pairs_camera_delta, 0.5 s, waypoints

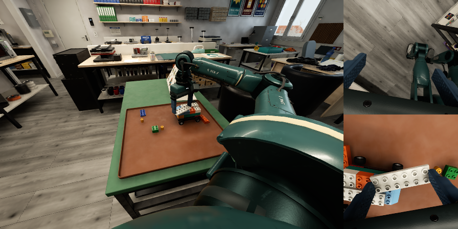R 50 -34 557, 0 80 60, -78 37 -50, 89. L -407 304 53, 0 79 61, 71 -43 55, 110. Base. Head -44 37. Camera 1297, 0 -80 -60

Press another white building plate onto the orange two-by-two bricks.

R: position x=+58 y=-31 z=+45 rotation rx=+0.3 ry=+19.2 rz=+14.3 grip=-10
